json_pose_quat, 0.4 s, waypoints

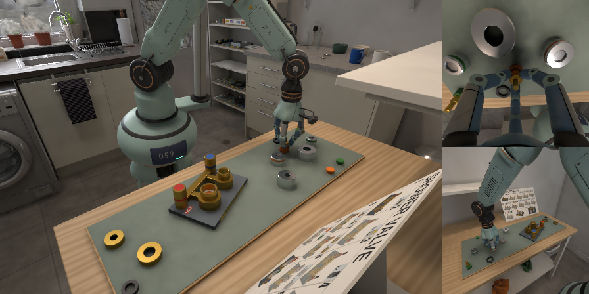R 346 320 47, -1 0 -100, -42 -91 1, 18, tips 0 -17 146, 15 9 146, -15 9 146. Base. Camera 901 -203 469, -77 39 -51, 46 89 -2
{"arm": {"position": [0.346, 0.320, 0.047], "rotation": [0.003, 0.977, -0.214, -0.002], "gripper": 0.018, "thumb": [0.000, -0.017, 0.146], "index": [0.015, 0.009, 0.146], "middle": [-0.015, 0.009, 0.146]}, "base": [0.000, 0.000, 0.000]}

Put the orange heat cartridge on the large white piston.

{"arm": {"position": [0.354, 0.296, 0.081], "rotation": [0.002, 0.977, -0.214, -0.002], "gripper": 0.003, "thumb": [0.000, -0.009, 0.143], "index": [0.007, 0.004, 0.142], "middle": [-0.006, 0.004, 0.142]}}
